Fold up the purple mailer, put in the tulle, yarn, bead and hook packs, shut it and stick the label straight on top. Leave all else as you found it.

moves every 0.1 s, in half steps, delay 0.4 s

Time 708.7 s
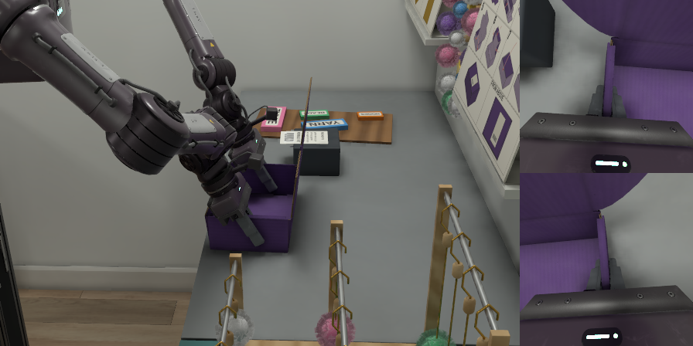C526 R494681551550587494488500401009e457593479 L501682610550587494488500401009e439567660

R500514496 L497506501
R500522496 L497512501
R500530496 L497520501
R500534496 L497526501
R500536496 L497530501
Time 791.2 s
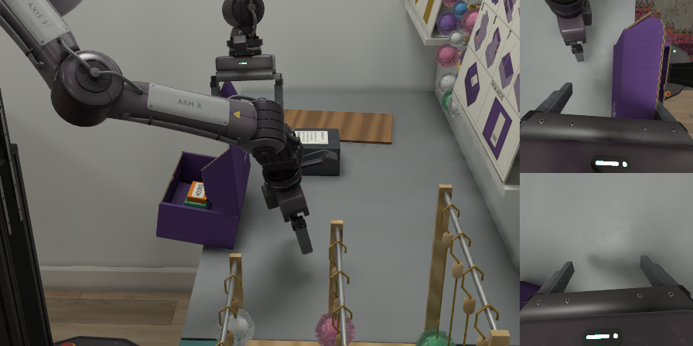C526 R512672545522594526519523404109e431584501 L489630579503596473401507514110e463553666

R410478466499512502500e428484437
R401478479499514502500
R398478486499514502500
R399480494497514501500
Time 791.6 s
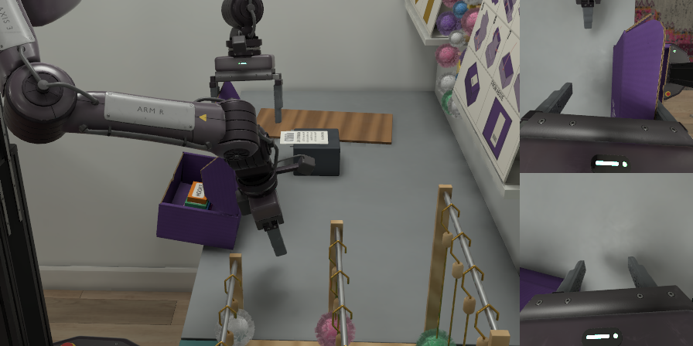C526 R501666529523594525513523403069e419583485 L489630578503596473401507514110e463553666

R402482502496512500500
R414486523493510501500
R427492547488508501500
R445498564487506500500
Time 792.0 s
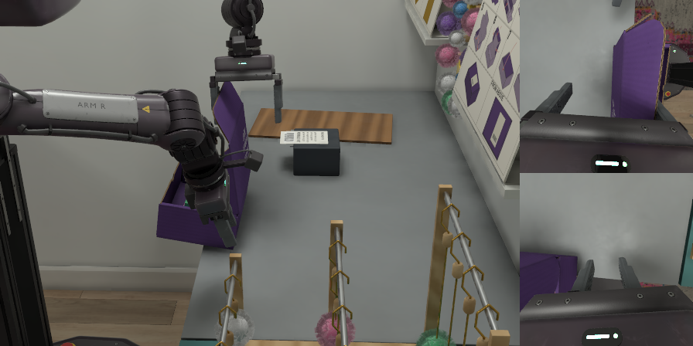C526 R479660524524595521502521402040e401579472 L489630578503596473401507514110e463553666

R461500577487504500500
R470502581484502501500
R474504581484500501500
R474506581485500499500
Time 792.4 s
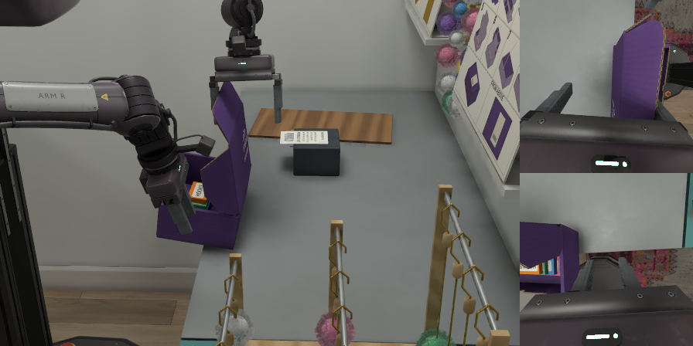C526 R461657530525596513495515401040e390576467 L489630578503596473401507514110e463553666

R475506575485500499500
R484502548e508538562
hold
hold
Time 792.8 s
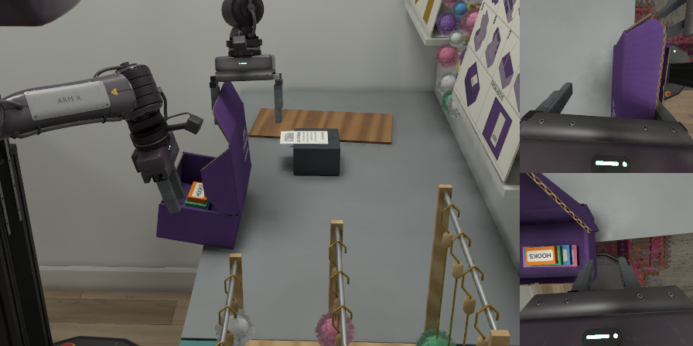C526 R455657548525597502493504400040e394587479 L489630578503596473401507514110e463553666

hold
hold
hold
R497506501
